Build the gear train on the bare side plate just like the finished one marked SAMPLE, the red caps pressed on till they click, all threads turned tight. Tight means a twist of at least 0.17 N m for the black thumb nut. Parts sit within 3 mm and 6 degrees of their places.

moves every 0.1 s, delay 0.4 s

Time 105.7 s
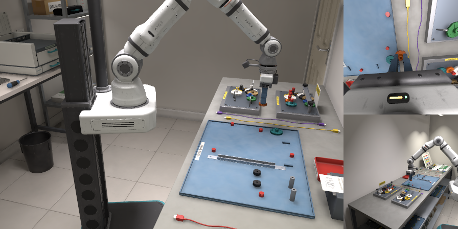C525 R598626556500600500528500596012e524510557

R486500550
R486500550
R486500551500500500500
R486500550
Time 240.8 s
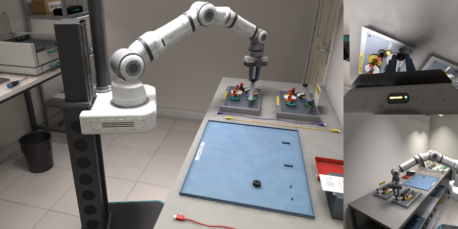C525 R612633645500600500600500499023e536543602

R500499501499521500500
hold
hold
R500499500500499499510
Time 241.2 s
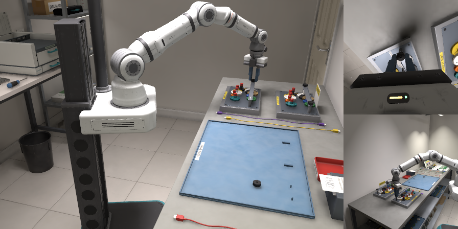C525 R612633645500600500572500430023e536543602

R500499500500499499508
hold
hold
R500499500500496500500
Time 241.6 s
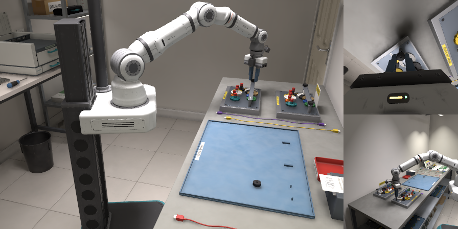C525 R612633645500600500568500427023e536543602

R500499500500477500500
R500499500500456500500
R499499500500447500500
R499499500500445500500
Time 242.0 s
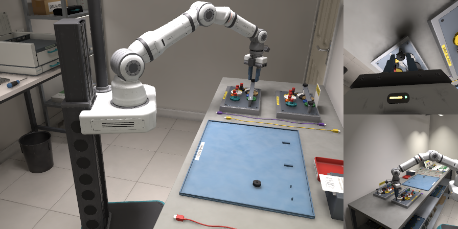C525 R612633645500600500570500429031e536543602

R500500500500445501500
R500500500500445501500
R500500500501445501500
R500499500501445500500
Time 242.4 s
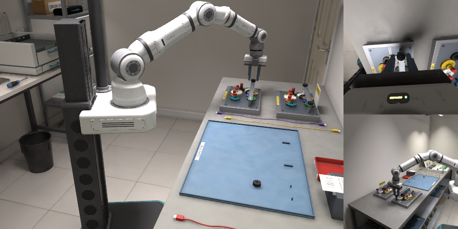C525 R612632645501600500600499494031e536542602

R500500499500445500500
R499500500500445500500
R499500500500445501500
R500499500500445500500
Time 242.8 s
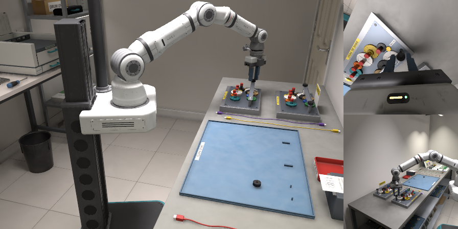C525 R612632645500600500572500570031e536543602

R500500500501445500500
R500499500500445501500
R500500500500445500500
R500500500500445500500
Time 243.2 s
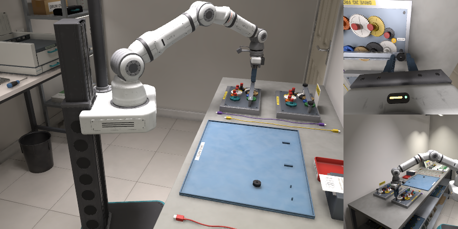C525 R612632645500600500496500600031e536543602

R499499500500445500500
R500499500500445500500
R500500500500445501500
R500500500500445501500
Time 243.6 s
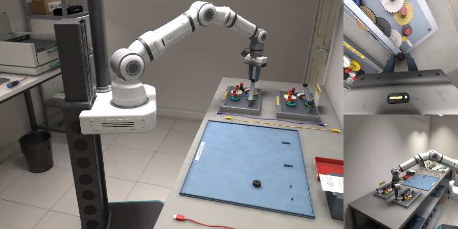C525 R612632645500600500424500565031e536542602

R500500500501445500500
R500499500501445500500
R500499499500445500500
R500500500500445500500
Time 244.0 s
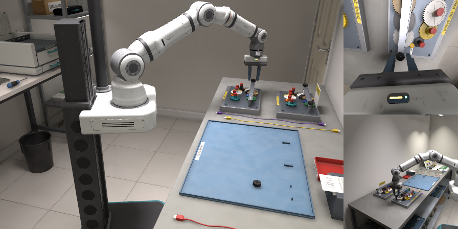C525 R612632646500600500401500487031e536543602

R499500500500445500500
R499500500500445500500
R500500500501445500500
R500501500501449501500
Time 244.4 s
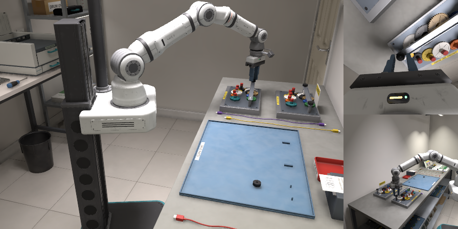C525 R612632645500600500443500418031e536543602

R500501500500468500500
R500500500500488500500
hold
R500500499500501500469
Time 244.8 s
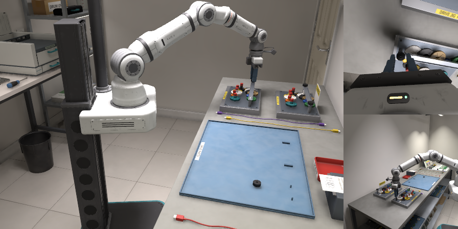C525 R612633645500600500520500402031e536543602

hold
R500499500500500500500
hold
R500499500
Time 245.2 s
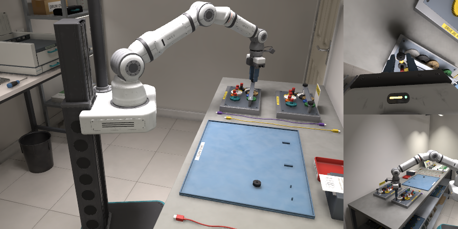C525 R612633645500600500530500405031e536543602

hold
R500499500500504500500
R500499500500523500500
R500499500500544499500
R500499500499553499500
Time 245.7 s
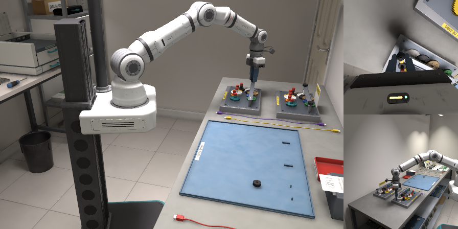C525 R612633645500600500530500405023e536543602

R500499500499555500500
R500499499499555500500
R500499499499555500500
R500499499499555500500
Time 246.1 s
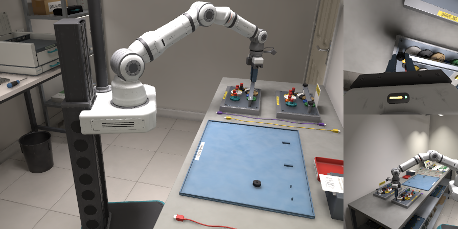C525 R612633646500600500486500401023e536543602

R500499499499555500500
R499499499499555500500
R499499499499555500500
R499499499499555500500
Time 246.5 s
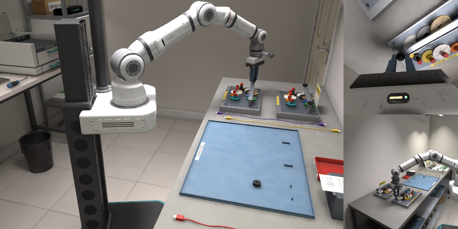C525 R612633646500600501417500444023e536543602

R499499499499555500500
R499499499499555500500
R498499499499555500500
R498499499499555500500
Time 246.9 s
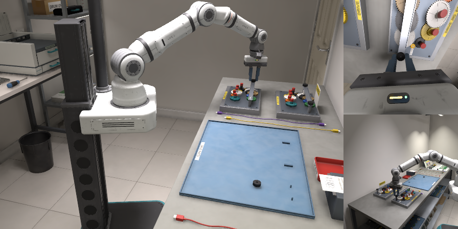C525 R612633646500600500403500523023e536543602

R498499499499556500500
R498499499499556500500
R498499499499555500500
R498499500499555500500
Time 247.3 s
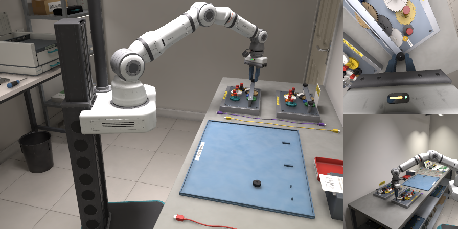C525 R612633646500600500451500587023e536543602

R498499500499555500500
R498499500500555500500
R498499500500555500500
R498499500500555500500
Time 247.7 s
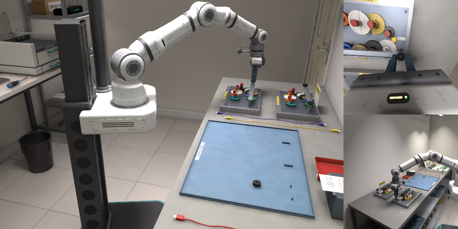C525 R613633645500600500533500595023e536543602

R498499500500555500500
R499499501500555500500
R499499501499555500500
R499499501499555500500
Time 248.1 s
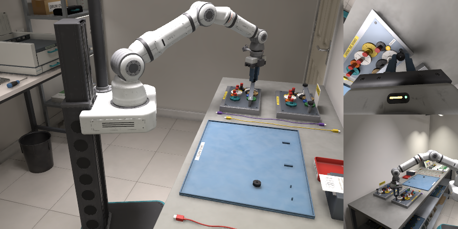C525 R612633645500600500592500540023e536543602

R499499501500551500500
R499499500500532499500
hold
R500499500500502500500
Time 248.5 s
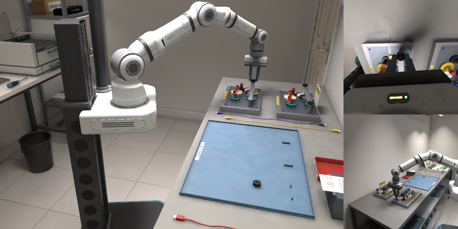C525 R612633645500600500591500459023e536543602

hold
hold
hold
hold
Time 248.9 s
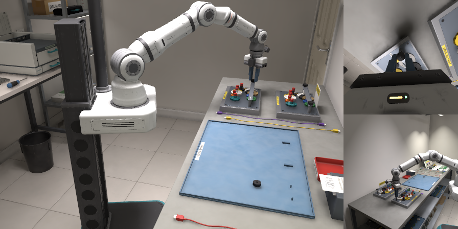C525 R612633645500600500569500428023e536543602

R500498500
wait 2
R500498500500500500510
R500498500500500499508
R499498500
R499500500499500500500
R500500500499488501500
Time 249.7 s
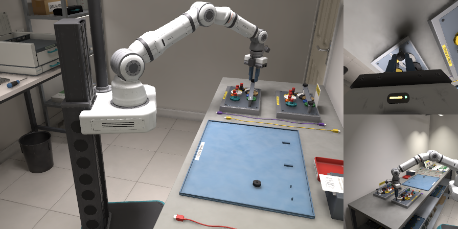C525 R612633645500600500569501427023e536543602

R500500500500467501500
R499499500501452500500
R499499500501447500500
R500499500500447500500
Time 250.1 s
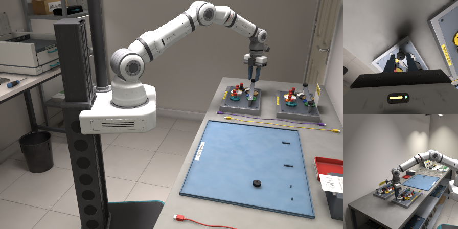C525 R612632645500600500570500429031e536543602

R500500500500447500500
R500500500500447500500
R500499500500447500500
R500499500500447501500
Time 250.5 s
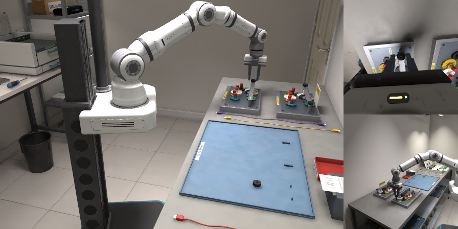C525 R612632646500600500600500491031e536542602

R500500500500447501500
R500500499501447500500
R499500499501447500500
R499499500500447500500
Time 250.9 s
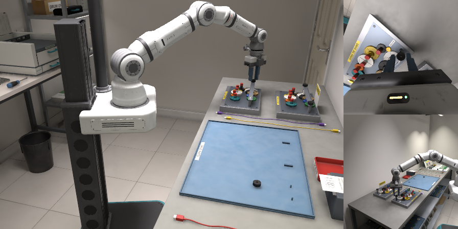C525 R612632646500600500575500566031e536543602

R500500501500447500500
R500500500500447501500
R500501499500447501500
R500501500500459500500
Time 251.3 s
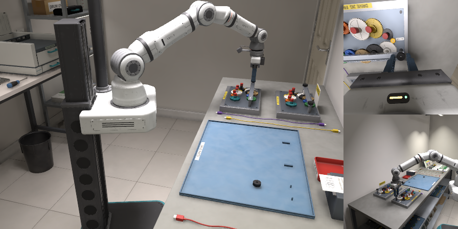C525 R612632645500600500505500600031e536542602

R500500500500480500500
hold
hold
R500500500500501500469
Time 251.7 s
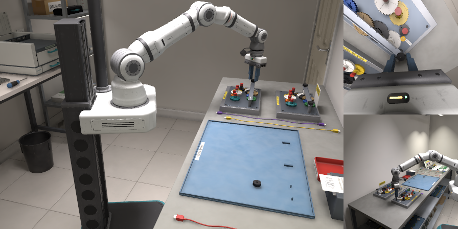C525 R612633645500600500434500575031e536543602

hold
hold
hold
hold
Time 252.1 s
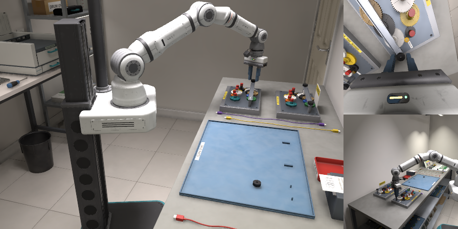C525 R612633645500600500426500568031e536543602

hold
R499500500500512499500
R499500500500533499500
R499500500499548500500
R499499500499553500500
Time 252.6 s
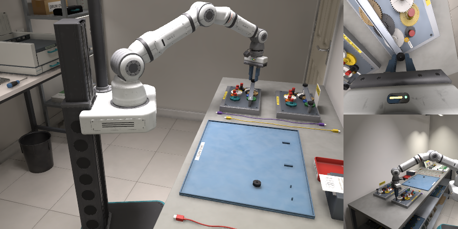C525 R612633645500600500427500568023e536543602

R500499500499553500500
R500499500499553500500
R500499500499553499500
R500499499499553499500
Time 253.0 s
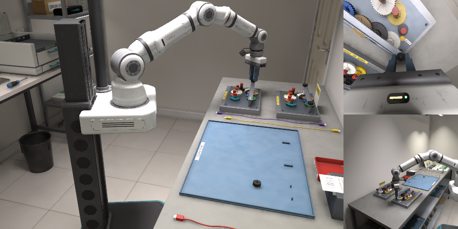C525 R612633645500600500471500596023e536543602

R500499499500553500500
R499499499500553500500
R499499499499549500500
R499499499499541500500
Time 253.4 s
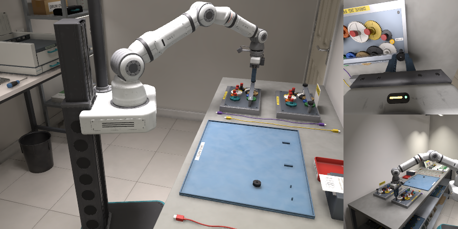C525 R612633646500600500549500587023e536543602

R499499499500531500500
R499499499500523500500
R499499499500515500500
hold
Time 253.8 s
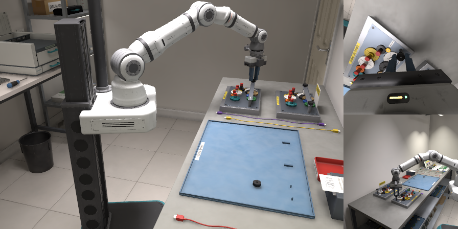C525 R612633646500600500595500531023e536543602

hold
hold
R499499499499501500514
hold
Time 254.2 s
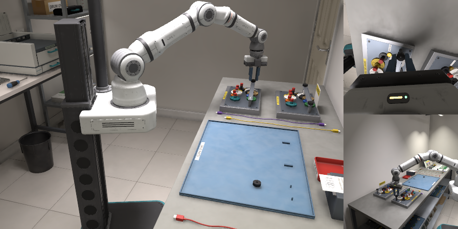C525 R612633646500600501600500502023e536542602

hold
hold
hold
hold
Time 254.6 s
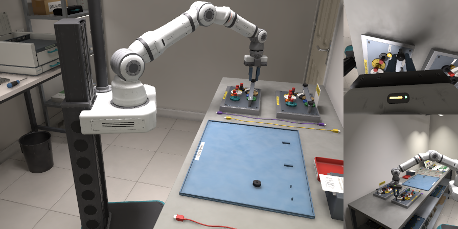C525 R612632645500600500600500501032e536542602

R499491497
R498483492500499500500
R494484477500498500500
R491490463500496500500
R490494452501494501500
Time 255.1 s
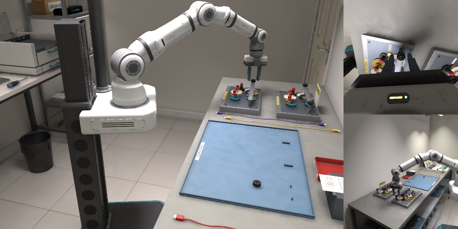C525 R612632645500600500600500501037e536542602

R488497448500491501500
R487499446500490500500
R487500447500490500500
R488499447500490500500
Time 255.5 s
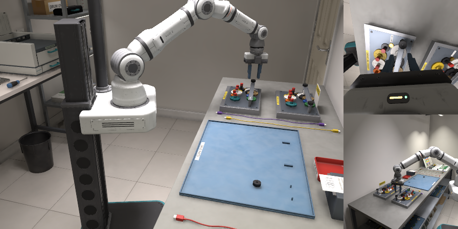C525 R609627633500600500600500506037e532530593

R489499447500490500500
R488499446499490500500
R487500446499490501500
R488500447500491501500
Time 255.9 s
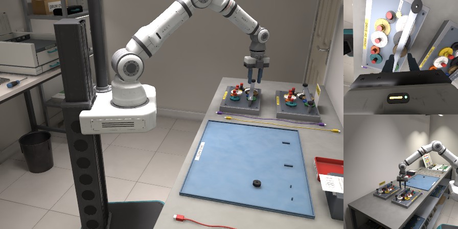C525 R604626610500600501598500520037e529519581

R488500447500491500500
R488499447500490500500
R488499447499490500500
R489499447499490500500
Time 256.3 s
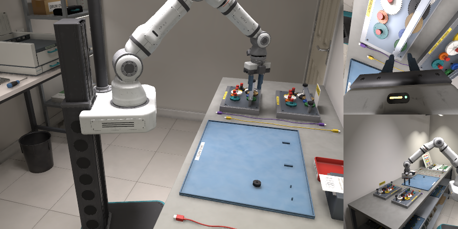C525 R599626586500600500594500535037e525513569

R488500447500490500500
R487500447500490500500
R488500447499490500500
R488500447499490501500
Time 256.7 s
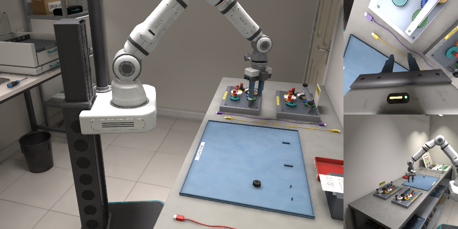C525 R594626563500600500587499549037e522509558

R488499447500491501500
R488499447500491500500
R488500447500490500500
R488500447499490500500
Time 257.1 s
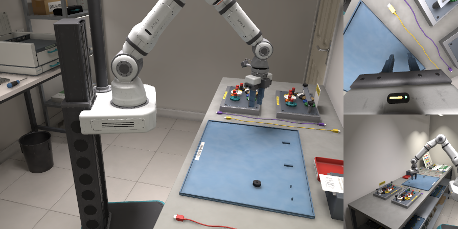C525 R589626540501600500579499562037e519507547

R489500446499490500500
R489500447500490500500
R488500447500490500500
R488500447499490500500
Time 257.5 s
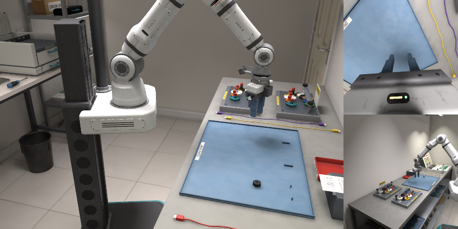C525 R584626516500600501569499573037e517507536

R488500447499490500500
R488501447500490500500
R489502446500491500500
R489503447499491500500
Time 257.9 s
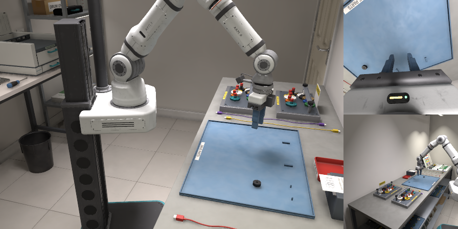C525 R579626493500600501557499582037e515509525

R488506448499490500500
R489513450500490500500
R490519454500490500500
R493525467499490500500
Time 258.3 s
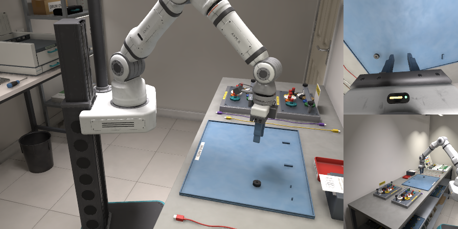C525 R574627469500600501544499590037e514515513

R496526482499490500500
R499522493499490500500
R500515498500491500500
R499507500500495500500
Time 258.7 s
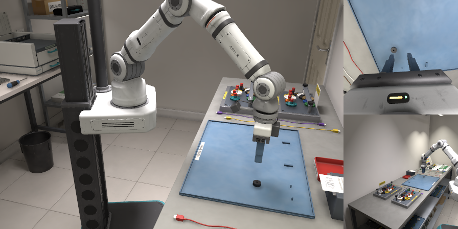C525 R569633448500600501530499595037e515524501

R499502501
hold
hold
R501506500
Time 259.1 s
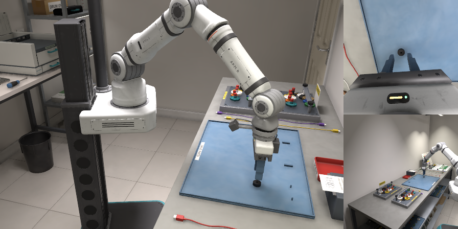C525 R569642445500600500516500599037e516528498

R501512500
R501517500
R501516500
R500511501
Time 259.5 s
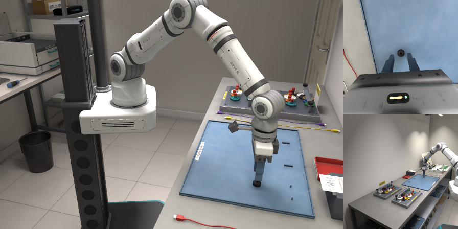C525 R569642445500600500516500599037e517529498

R500505500
R500502500
hold
hold
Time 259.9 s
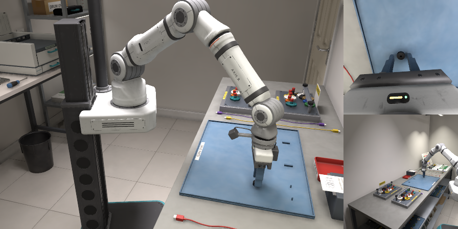C525 R569649445500600500516500599037e518532496

R500499500500500500463
hold
hold
hold
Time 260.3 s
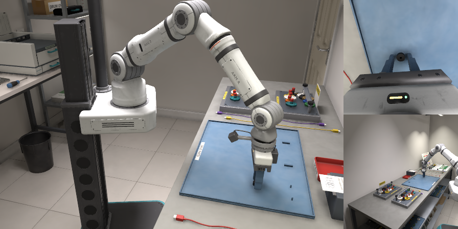C525 R569650445500600500516500599037e519533496

hold
hold
hold
hold
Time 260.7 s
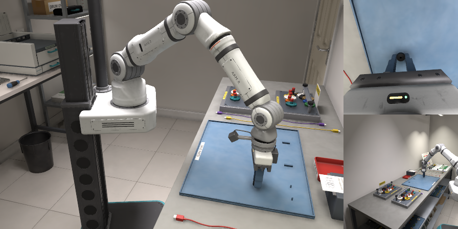C525 R569650445500600500516500599023e519533496

R499489500
R500476501
R501462505
R502456512500499500500
R505459526500493500500
R507468540500488500500
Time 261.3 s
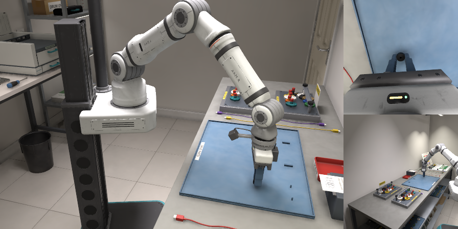C525 R569645445500600500516500599023e517530498

R509481549500485500500
R510490553501484500500
R510496554501484500500
R510499555501484500500
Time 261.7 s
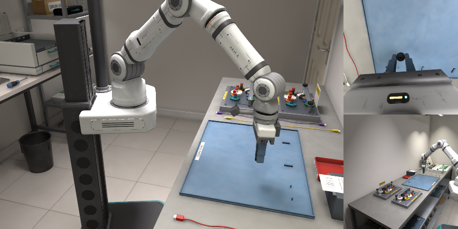C525 R571628456500600499507501600023e513518508

R510500555500484500500
R510500555500484500500
R510499555501484500500
R510499554501484500500
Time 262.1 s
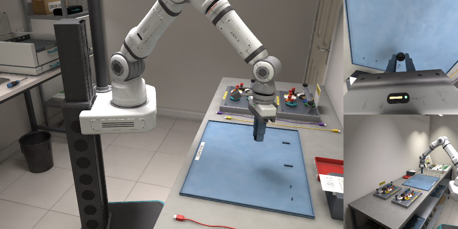C525 R576626480500600500482500598023e514510520

R510500554501484500500
R511500554500483500500
R510500554500484500500
R510500555501484500500
